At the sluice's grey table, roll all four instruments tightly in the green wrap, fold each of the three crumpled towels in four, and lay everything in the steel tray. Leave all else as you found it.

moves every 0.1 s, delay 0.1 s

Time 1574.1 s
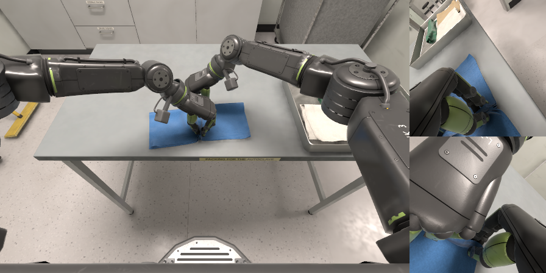C555 R496624366499600500400499497001t515536625i523551626m507551627r490543556l478542551e569560314 L501623342501600500400501497001t515468625i525452625m506452625r490457556l478458551e415551309 E500555

R501489499500501500500i493489495 L500489499
R500489499 L501489499
R500488499i496486494 L501489499
R501488498 L500489499
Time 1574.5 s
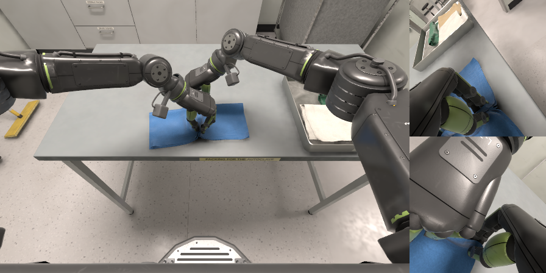C555 R496620366499600500400499498000t515536625i525551626m507552627r490543556l478542551e570558314 L501619342501600500400501497001t515468625i525452625m506452625r490457556l478458551e414549308 E500555

R501487498 L499487499500501500500
R501485499500501500500i497485493e500490501 L500485499
R501484499e501487500 L500484499
R501484499500501500500e502491499 L499484499500501500500
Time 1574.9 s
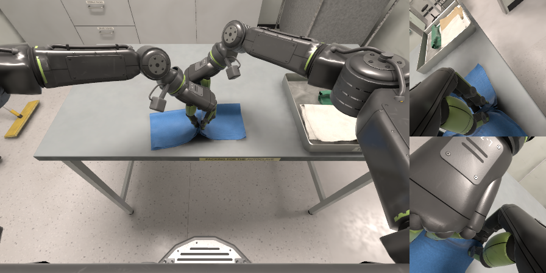C555 R496614366499600500400499498000t514536625i522552626m507552627r490543556l478542551e571555314 L500614342501600500400501498001t515468625i525452625m506452625r490457556l478458551e413547308 E500555

R501484499e501493500 L499484498e501491500
R501483499500501500500 L500484499
R501484499 L500485499500501500500
R502489498 L500488499
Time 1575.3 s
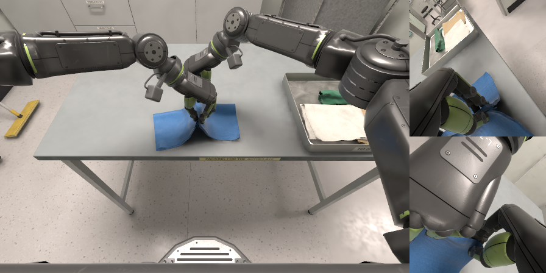C555 R497607366499600500400499500000t514536625i521552626m507552627r490543556l478542551e572550314 L500607342501600500400501499001t515468625i525452625m506452625r490457556l478458551e413543307 E500555

R501491498 L500491499
R500493499 L500494499
R500496499
hold
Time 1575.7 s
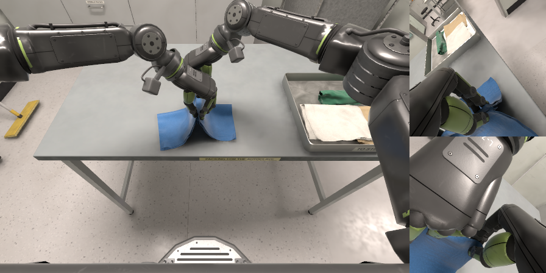C555 R497604366499600500400499500000t514536625i521552626m507552627r490543556l478542551e573548314 L500603342501600500400501500001t515468625i525452625m506452625r490457556l478458551e412541307 E500555

hold
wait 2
R501497499 L500497498
R501494499 L500494498
R500490499 L500489499
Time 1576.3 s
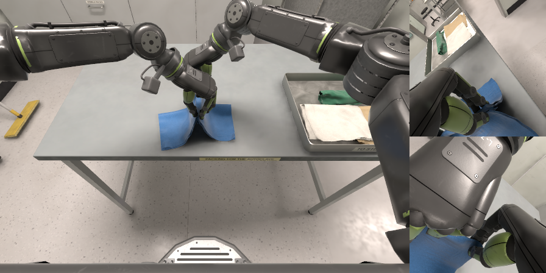C555 R497603366499600500400499500000t514536625i521552626m507552627r490543556l478542551e573548314 L500602342501600500400501500001t515468625i525452625m506452625r490457556l478458551e412541307 E500555

R500486498 L501486499
R500482498 L501483499
R501480499 L500481499
R500480499 L500480499e501491499
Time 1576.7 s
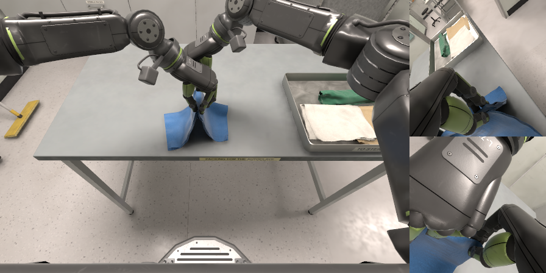C555 R497597366499600500400499500000t514536625i521552626m507552627r490543556l478542551e573546314 L500596342501600500400501500001t515468625i525452625m506452625r490457556l478458551e412539307 E500555

R500480498 L500480499e500490498
R500480498 L501480498e501489498
R501480498 L501479499
R501479499e496488499 L500480499
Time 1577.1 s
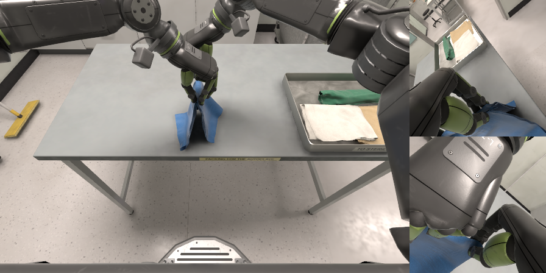C555 R497589366499600500400499500000t514536625i521552626m507552627r490543556l478542551e573542314 L500588342501600500400501500001t515468625i525452625m506452625r490457556l478458551e412534306 E500555

R500480499 L500480499
R500480498 L500480499
R500480498 L501480499
R500481499 L501483499
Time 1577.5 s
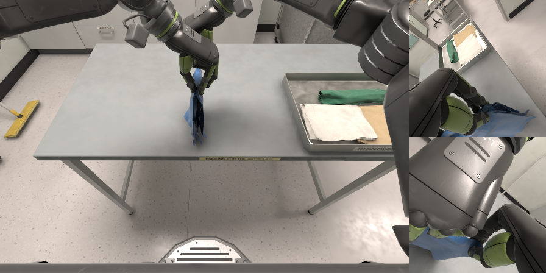C555 R497580366500600500400500500000t514536625i521552626m507552627r490543556l478542551e572537313 L500579342501600500400501500001t515468625i525452625m506452625r490457556l478458551e412531305 E500555

R501485499 L500485499
R501489499 L500489499
R500493499 L500493499
R500496499
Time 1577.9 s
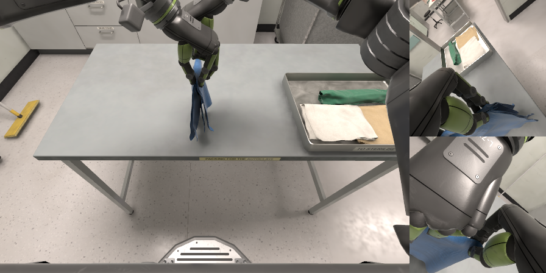C555 R497575366500600500400500500000t514536625i521552626m507552627r490543556l478542551e571534313 L500574342501600500400501500001t515468625i525452625m506452625r490457556l478458551e413529304 E500555

L500498499
hold
hold
hold
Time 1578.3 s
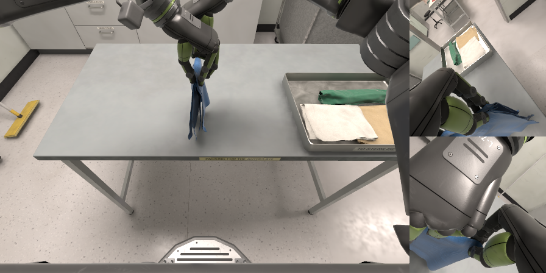C555 R497574366500600500400500500000t514536625i521552626m507552627r490543556l478542551e571534313 L500573342501600500400501500001t515468625i525452625m506452625r490457556l478458551e413528304 E500555

hold
hold
hold
hold
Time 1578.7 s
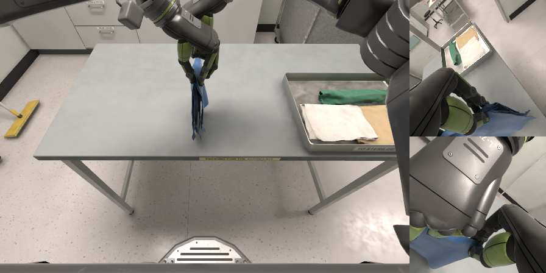C555 R497574366500600500400500500000t514536625i521552626m507552627r490543556l478542551e571534313 L500573342501600500400501500001t515468625i525452625m506452625r490457556l478458551e413528304 E500555

hold
hold
hold
hold
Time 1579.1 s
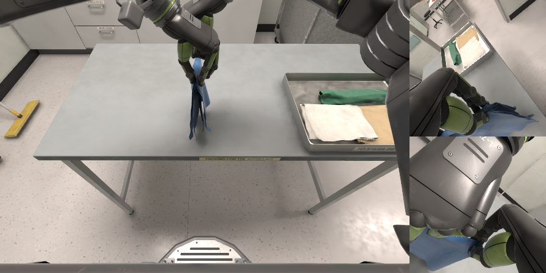C555 R497574366500600500400500500000t514536625i521552626m507552627r490543556l478542551e571534313 L500573342501600500400501500001t515468625i525452625m506452625r490457556l478458551e413528304 E500555

hold
hold
hold
hold
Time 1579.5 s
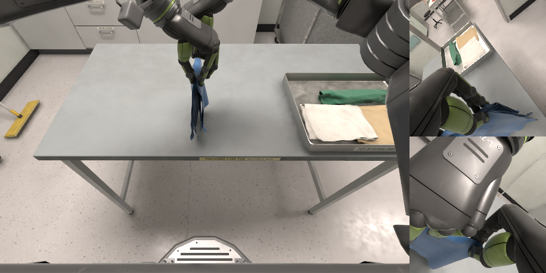C555 R497574366500600500400500500000t514536625i521552626m507552627r490543556l478542551e571534313 L500573342501600500400501500001t515468625i525452625m506452625r490457556l478458551e413528304 E500555

hold
hold
hold
hold
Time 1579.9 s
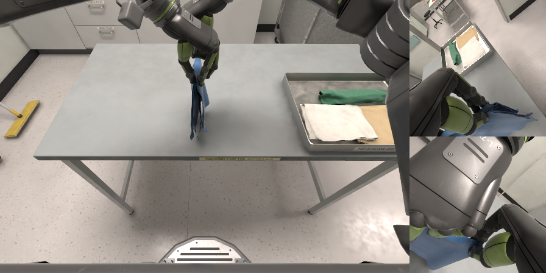C555 R497574366500600500400500500000t514536625i521552626m507552627r490543556l478542551e571534313 L500573342501600500400501500001t515468625i525452625m506452625r490457556l478458551e413528304 E500555

hold
hold
hold
hold
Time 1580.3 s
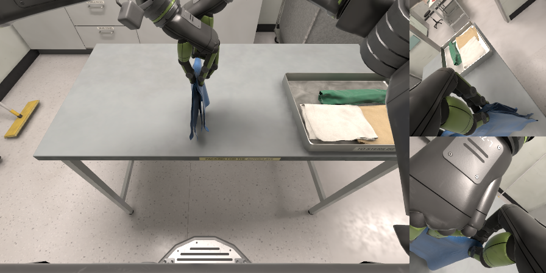C555 R497574366500600500400500500000t514536625i521552626m507552627r490543556l478542551e571534313 L500573342501600500400501500001t515468625i525452625m506452625r490457556l478458551e413528304 E500555

hold
hold
hold
hold
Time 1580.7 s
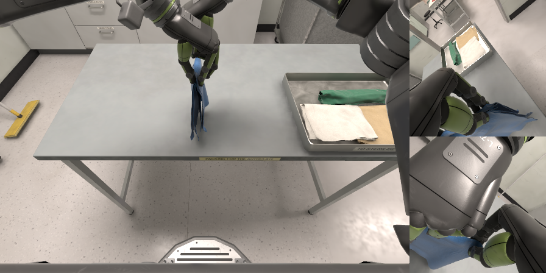C555 R497574366500600500400500500000t514536625i521552626m507552627r490543556l478542551e571534313 L500573342501600500400501500001t515468625i525452625m506452625r490457556l478458551e413528304 E500555

hold
hold
hold
hold
hold
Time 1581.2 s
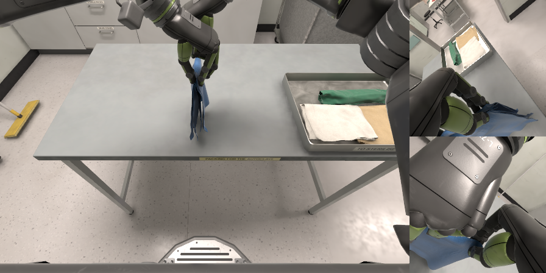C555 R497574366500600500400500500000t514536625i521552626m507552627r490543556l478542551e571534313 L500573342501600500400501500001t515468625i525452625m506452625r490457556l478458551e413528304 E500555

hold
B500495500
B500484500
B499471500
B499460500
